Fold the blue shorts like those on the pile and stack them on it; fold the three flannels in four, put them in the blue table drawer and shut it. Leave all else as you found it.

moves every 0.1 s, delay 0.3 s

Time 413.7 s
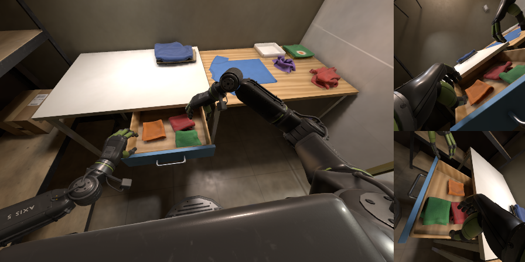C555 R505615352499600501403499525062t515508624i521585626m504585626r487585621l473588609e589590306 L435622319514576564493565424041t515480624i521425625m504425625r487424622l472422609e368576228 E492555

R521493502503512504500t500497500i500502500m500503500r500503500l500502499 L508512476505496497500t499500500r500502500l500502500
R521494503503512504500t500498500i500502500 L508514478505496497500t499500500i500501500m500502500
R520495503502512503500t500498500i500502500m500502500r500502500l499505498 L507516481505497497500i500501500m500501500r500502500l500502500
R519495503502512503500 L505517487505497497500t501495500i500503500m500501500
R518496502502511503500t500498500i500502500m500502500r500502500l499506498 L504518493504496497500t501500500i499500500r500501500l500501500e510520498
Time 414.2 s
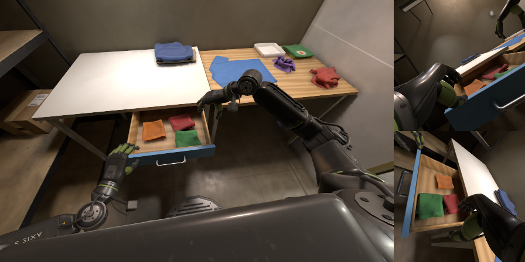C555 R516612354493600506412491546067t515506625i521588626m504588626r487589622l474587610e600589298 L439627306514569571501572430038t515479624i521426625m504426625r487426622l472424609e371582222 E492555

R517496502502511503500 L503519497504496497500t501495499i500503500m500502500r500501500
R516496502502511503500t500498500i500502500m500502500r500502500 L503520499504496497500t500499500i500502500m500503500r500502500l500502500
R516497502502510503500t500498500l499503499 L502521499503496497500t500496500m500501500
R515497502502509503500t500498500i500502500m500502500l499503499 L502520499503496497500t500502500
R513498501502509502500 L501519499503497497500t500497500i500503500m500501500
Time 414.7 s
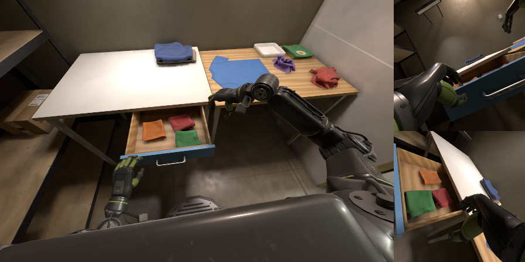C555 R525609355489599512423484562072t515504625i521590626m504591626r487591622l473591609e607589292 L441636302513562577509577437034t515477624i521428625m504427625r487428622l472426609e375591221 E492555

R512498501502508502500t500498500i500502500r501502500 L501517499503497498500t500501500i500501500m500502500
R511499501501508502500t500499500m500501500 L500515501502497499500
R510498501501507502500t500499500m500501500l500501500 L500513503501497499500i500499500
R509499501501506502500 L500510505501497499500
R507499501501506501500t500499500m500501500 L499509506501497500500
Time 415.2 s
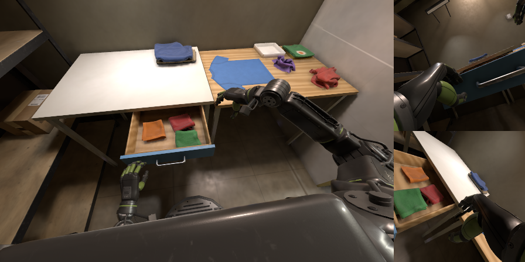C555 R534608356487597518438478575077t515500625i521593626m504593625r488594622l472594607e613587284 L442648302511556582518580443029t515475624i521432625m504430625r487430622l472428609e384603219 E492555

R506499501501505501500l500502499 L499507506
R505499501501504501500 L499506505500498500500
R503500500 L500503503
hold
hold
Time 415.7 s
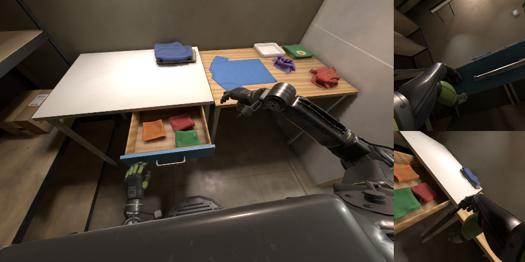C555 R538608357486597522447474581079t515499625i521594626m504594626r488594622l473594607e615587281 L441653305507554584521581445030t515476624i521431625m504431625r487430622l472428609e388607220 E492555

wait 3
R499500501 L500500500
hold
R499499500
hold
hold
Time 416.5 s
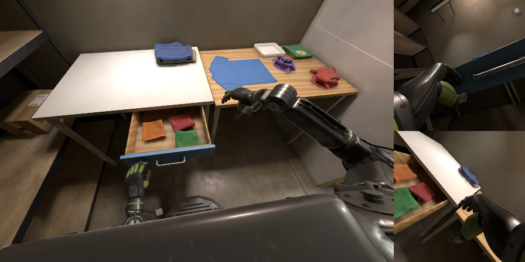C555 R538608357486597522448474581079t515499625i521594626m504594626r488594622l473594607e615587281 L441654305506555584522581445030t515476624i521431625m504431625r487430622l472428609e388608220 E492555

L499500503
L499500505
L499499507
L499499507
L499499508
L498500511
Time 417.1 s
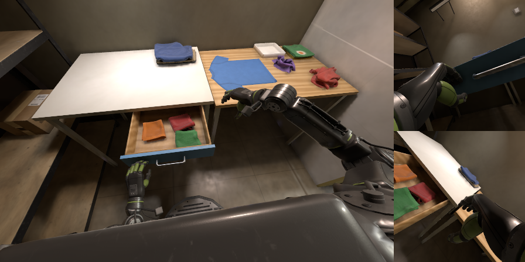C555 R538608357486597522448474581079t515499625i521594626m504594626r488594622l473594607e615587281 L441654307506555584522581445030t515476624i521431625m504431625r487430622l472428609e388608221 E492555

L498501514m500497501
L498501515i500498500
L497501516m500495501
L497501516m500495502
L497501517i500498501m500495502
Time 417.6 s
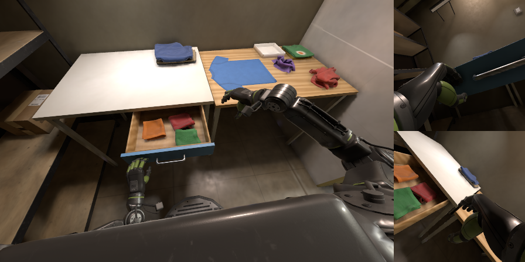C555 R538608357486597522448474581079t515499625i521594626m504594626r488594622l473594607e615587282 L441654311506554584522581446028t515476624i521432625m504433624r487430622l472428609e388609223 E492555

L497501518m500495502
L497500518m500495502
L497500519
L497501520i501498500m500495501
L497501520
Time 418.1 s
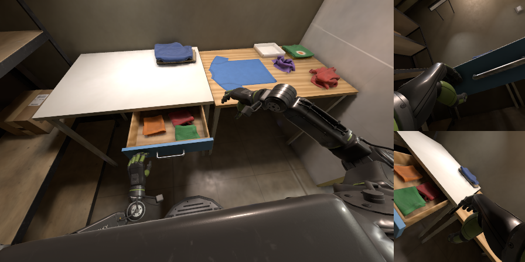C555 R538608357486597522448474581079t515499625i521594626m504594625r488594622l473594607e615587281 L440654318506554584522581446029t515476624i521431625m504432625r487430622l472428609e389610226 E492555

L497500520m499494501
L497500521
L496500521
L496500522e500501514
L496500522i500499501m500495502
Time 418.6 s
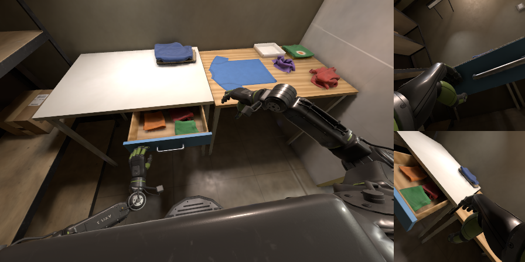C555 R538608357486597522448474581079t515499625i521594626m504594626r488594622l473594607e615587281 L439654326506554584522581446030t515476624i522431625m504431625r487430622l472428609e390612230 E492555

L496500522i499499501
L496500522m500495502
L496501522
L496501522i500498500
L496501522
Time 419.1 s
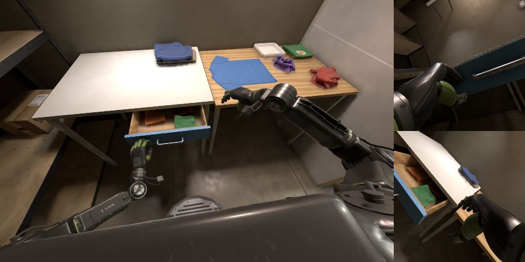C555 R538608357486597522448474581079t515499625i521594626m504594625r488594622l473594607e615587281 L437654336506554584522581446030t515476624i521431626m504431625r487430622l472428609e392613236 E492555

L496501522
L496501522
L496501522
L496501521
L496501521
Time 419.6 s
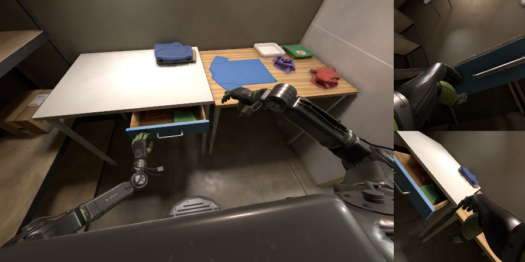C555 R538608357486597522448474581079t515499625i521594626m504594626r488594622l473594607e615587281 L436654346506554584522581446030t515476624i521430626m504430625r487430622l472428609e394614241 E492555

L496501520i500499499
L496501520
L496501519
L497501519i500501500m500495501
L497501519
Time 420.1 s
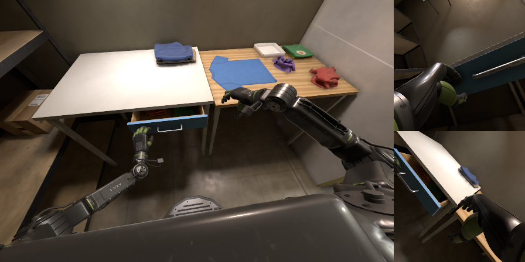C555 R538608357486597522448474581079t515499625i521594626m504594626r488594622l473594607e615587281 L435654356506554584522581446030t515476624i521430625m504431625r487430622l472428609e397615247 E492555

L497501518
L497501517
L497501516
L497500516
L497501515499501500500m500496502
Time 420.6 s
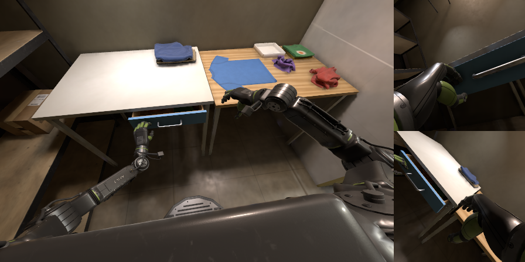C555 R538608357486597522448474581079t515499625i521594626m504594626r488594622l473594607e615587281 L433654364506554584522581446030t515476624i521430625m504430625r487430622l472428609e400615253 E492555

L497501514
L498501513
L498501512
L498501511
L498501510
